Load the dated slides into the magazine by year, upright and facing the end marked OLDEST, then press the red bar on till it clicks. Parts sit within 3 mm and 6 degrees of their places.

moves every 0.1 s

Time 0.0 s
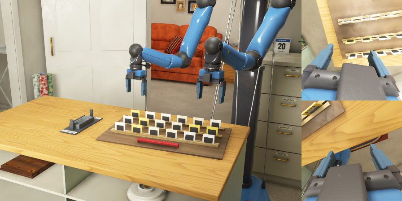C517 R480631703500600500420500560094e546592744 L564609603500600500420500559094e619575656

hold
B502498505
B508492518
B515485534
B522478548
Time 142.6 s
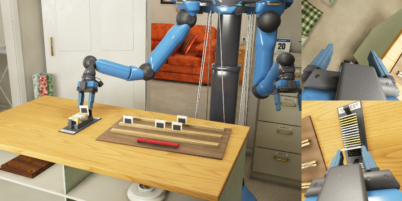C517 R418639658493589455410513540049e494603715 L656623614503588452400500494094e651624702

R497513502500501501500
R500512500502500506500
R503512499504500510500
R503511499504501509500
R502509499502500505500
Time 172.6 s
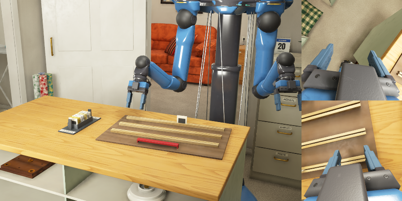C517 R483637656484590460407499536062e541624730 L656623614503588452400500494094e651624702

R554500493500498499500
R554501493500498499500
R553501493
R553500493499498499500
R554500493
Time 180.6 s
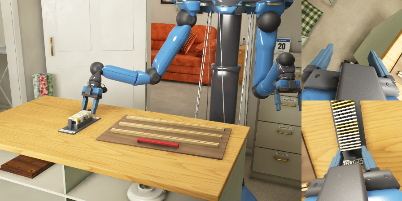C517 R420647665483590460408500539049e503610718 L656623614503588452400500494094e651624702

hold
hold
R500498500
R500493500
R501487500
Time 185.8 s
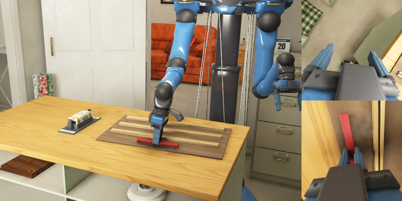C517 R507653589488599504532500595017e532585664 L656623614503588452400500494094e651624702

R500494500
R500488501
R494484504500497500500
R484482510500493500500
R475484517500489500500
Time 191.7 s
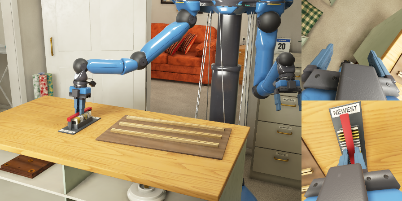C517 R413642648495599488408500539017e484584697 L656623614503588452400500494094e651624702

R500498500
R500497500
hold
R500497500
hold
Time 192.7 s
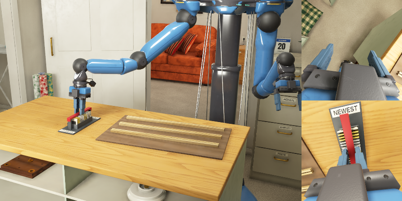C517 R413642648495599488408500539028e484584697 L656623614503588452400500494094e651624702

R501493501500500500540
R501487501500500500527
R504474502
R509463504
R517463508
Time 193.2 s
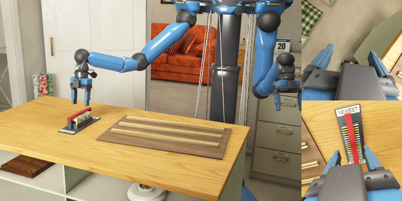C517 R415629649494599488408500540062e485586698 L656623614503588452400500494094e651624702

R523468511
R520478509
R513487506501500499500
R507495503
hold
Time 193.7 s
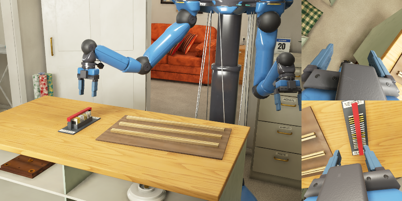C517 R423620653495599488408500540062e489591700 L656623614503588452400500494094e651624702

hold
hold
hold
R500499500
hold
hold
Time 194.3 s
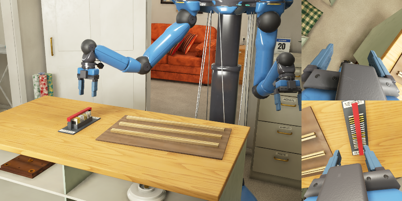C517 R423620653495599489408500540062e489591699 L656623614503588452400500494094e651624702

hold
hold
hold
hold
hold
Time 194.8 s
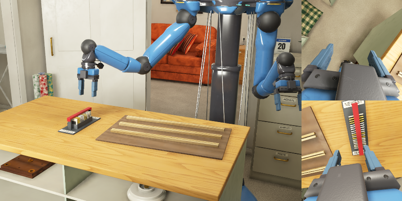C517 R423620653495599489408500540062e489591699 L656623614503588452400500494094e651624702

done
